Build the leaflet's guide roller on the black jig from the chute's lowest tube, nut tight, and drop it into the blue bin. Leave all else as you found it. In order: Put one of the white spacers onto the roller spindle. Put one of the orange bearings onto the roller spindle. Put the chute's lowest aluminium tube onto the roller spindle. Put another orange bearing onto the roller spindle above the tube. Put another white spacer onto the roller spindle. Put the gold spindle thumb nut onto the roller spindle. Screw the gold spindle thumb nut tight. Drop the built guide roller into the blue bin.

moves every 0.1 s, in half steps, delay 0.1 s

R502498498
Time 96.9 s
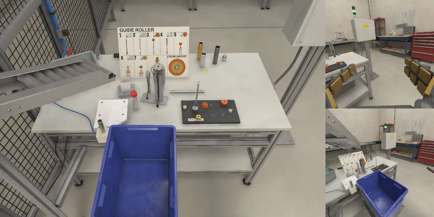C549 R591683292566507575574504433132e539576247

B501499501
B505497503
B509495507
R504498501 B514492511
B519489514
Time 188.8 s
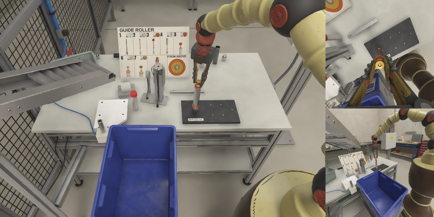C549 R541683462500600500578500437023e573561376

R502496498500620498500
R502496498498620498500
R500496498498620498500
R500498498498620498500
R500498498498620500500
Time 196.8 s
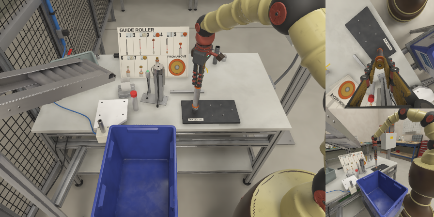C549 R541683462500600500430501429023e573560377

R502496498500620500500
R500496498498620500500
R500496498498620500500
R500496498500620500500
R502496498500620500500
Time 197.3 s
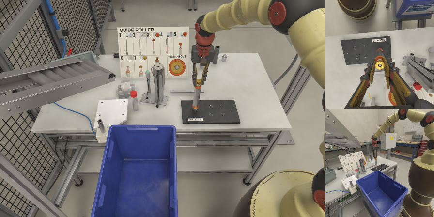C549 R541683462500600500403500525023e573560378

R502496498500620500500
R502496498500620500500
R500496498500620500500
R500496498500620500500
R500496498500620500500
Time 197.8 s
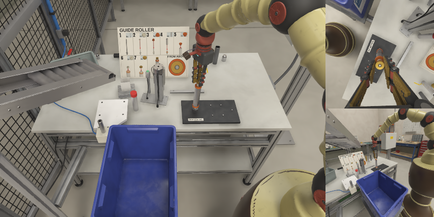C549 R541683462500600500473500596023e573560378

R502496498500620500500
R502496498500620500500
R502496498500620498500
R500496498500614498510
R500496498500574500500
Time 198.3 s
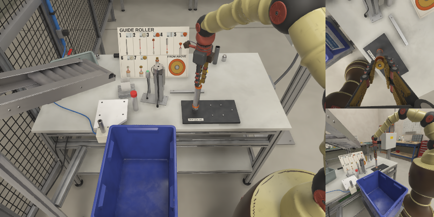C549 R541683462500600500570500571023e573560378

R502496498500530500500
hold
hold
hold
hold
hold
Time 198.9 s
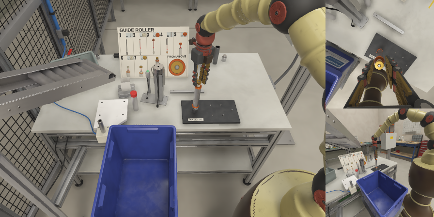C549 R541683462500600500584500554033e573560378

R501498496500458500500
R501498496500416502500
R500498498500394502500
R500498500500392502500
R502498498500392500500
